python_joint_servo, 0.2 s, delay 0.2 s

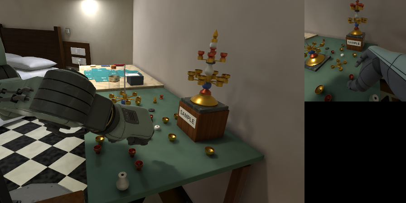R joints 40 4 101 52 -102 -34, 468 -80 97, -15 54 -83, 95 31 3, 35, tips 19 19 149, 20 93 150, 8 53 89, -13 48 79. Torso joints 584. Base. Camera 493 -496 366, 9 93 -37, 100 -8 5
arm.servo_j([0.692, 0.065, 1.767, 0.901, -1.783, -0.587])
arm.gripper.move(0.035)
arm.move_thumb(0.019, 0.019, 0.149)
arm.move_index(0.020, 0.093, 0.150)
arm.move_middle(0.008, 0.053, 0.089)
arm.move_ring(-0.013, 0.048, 0.079)
torso.move(0.584)
base.move(0.000, 0.000, 0.000)

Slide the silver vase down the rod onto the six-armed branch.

arm.servo_j([0.841, 0.220, 1.516, 0.877, -1.864, -0.763])
arm.gripper.move(0.036)
arm.move_thumb(0.019, 0.018, 0.149)
arm.move_index(0.020, 0.094, 0.150)
